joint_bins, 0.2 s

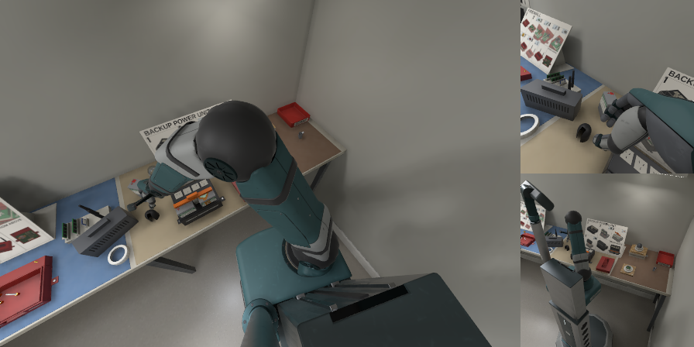R joints -54 24 117 -4 35, 373 480 971, -17 36 -92, 89 45 1, 26, tips 15 26 124, 21 67 126, 4 67 126. Torso joints 631. Base. Camera 8 154 1570, 53 -15 -84, -27 -96 0

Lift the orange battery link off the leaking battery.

139 113 153 119 127 68 128 128 128 128 128 128 128 128 128 128 128 128 128
